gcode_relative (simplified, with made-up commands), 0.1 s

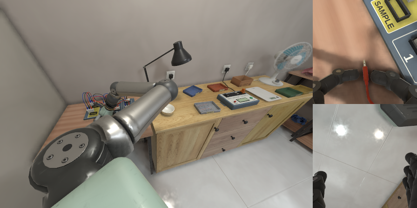R 323 -411 -5, 0 0 -100, 0 100 0, 126, tips 0 -75 145, 23 74 147, 0 74 147, -23 74 147. L 204 682 2, -38 38 -85, 83 54 -13, 16, tips 0 18 129, 23 -102 129, 0 -16 131, -23 -102 129. Base. Head 45 38. Camera 114 61 550, 55 56 -62, 71 -71 0

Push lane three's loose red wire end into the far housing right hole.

T2 G91 G1 X-0.4 Y0.0 Z-0.4 A-0.2 B-0.1 C0.0 S11.0
T2 M100 (thumb) 0.0 -2.5 0.0
T2 M100 (middle) 0.0 2.4 0.1
